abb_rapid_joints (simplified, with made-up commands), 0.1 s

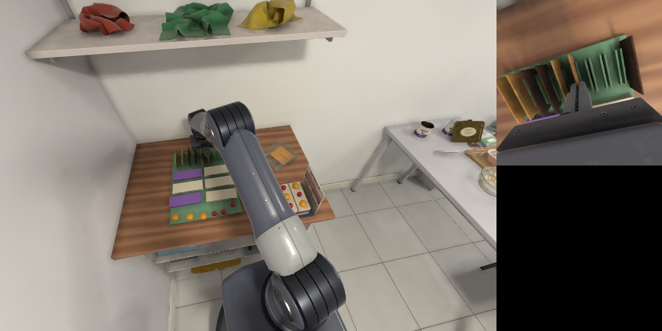R joints -13 68 48 -4 54 20, 698 140 46, 18 -1 -98, -8 -100 0, 3. Torso joints 510. Base. Head -16 50. Camera 16 133 741, 62 -17 -77, -27 -96 0
MoveAbsJ [-13.3,67.6,48.4,-3.5,54.2,19.8], v10, fine, tool0;
g_MoveTo 3.2;
Set_torso [509.8];
Set_base [0.0,0.0,0.0];
Set_head [-15.5,49.9];

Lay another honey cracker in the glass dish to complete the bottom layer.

MoveAbsJ [-13.3,66.9,48.6,-3.5,54.7,19.8], v30, fine, tool0;
g_MoveTo 6.4;
Set_base [0.1,0.1,0.0];
Set_head [-15.4,49.9];
